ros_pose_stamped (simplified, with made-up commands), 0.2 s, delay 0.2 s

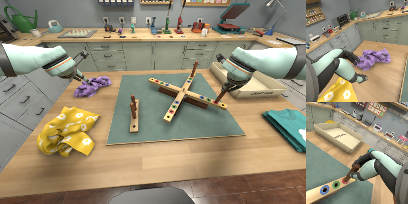R 502 -367 166, 35 2 -94, 5 -100 0, 13, tips 12 26 105, 20 51 106, 6 53 106. L 610 288 165, 39 -22 -90, -50 -86 0, 43, tips 12 -12 105, 20 -67 106, 5 -67 105. Base. Head -5 37. Camera 175 -7 457, 68 -6 -73, -8 -100 1
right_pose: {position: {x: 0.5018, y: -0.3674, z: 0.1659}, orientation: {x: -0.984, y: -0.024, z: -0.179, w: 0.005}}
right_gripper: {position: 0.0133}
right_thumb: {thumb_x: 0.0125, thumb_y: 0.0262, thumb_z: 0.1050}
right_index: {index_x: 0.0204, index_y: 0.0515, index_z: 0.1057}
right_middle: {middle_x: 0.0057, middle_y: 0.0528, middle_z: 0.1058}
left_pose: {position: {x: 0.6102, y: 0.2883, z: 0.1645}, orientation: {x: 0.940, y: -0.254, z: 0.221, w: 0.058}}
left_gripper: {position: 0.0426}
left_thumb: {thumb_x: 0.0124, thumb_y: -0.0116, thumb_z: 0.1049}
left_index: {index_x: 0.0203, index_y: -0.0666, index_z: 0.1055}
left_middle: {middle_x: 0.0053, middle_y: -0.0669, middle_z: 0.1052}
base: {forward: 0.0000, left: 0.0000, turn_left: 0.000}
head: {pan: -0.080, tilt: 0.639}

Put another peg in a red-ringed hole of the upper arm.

right_pose: {position: {x: 0.5052, y: -0.3665, z: 0.1548}, orientation: {x: -0.986, y: -0.025, z: -0.166, w: -0.001}}
right_gripper: {position: 0.0000}
right_thumb: {thumb_x: 0.0129, thumb_y: 0.0294, thumb_z: 0.1050}
right_index: {index_x: 0.0204, index_y: 0.0493, index_z: 0.1055}
right_middle: {middle_x: 0.0057, middle_y: 0.0521, middle_z: 0.1055}
left_pose: {position: {x: 0.6102, y: 0.2885, z: 0.1645}, orientation: {x: 0.940, y: -0.254, z: 0.221, w: 0.059}}
left_gripper: {position: 0.0428}
left_index: {index_x: 0.0202, index_y: -0.0675, index_z: 0.1055}
left_middle: {middle_x: 0.0052, middle_y: -0.0677, middle_z: 0.1052}
base: {forward: 0.0001, left: -0.0001, turn_left: 0.000}
head: {pan: -0.079, tilt: 0.637}
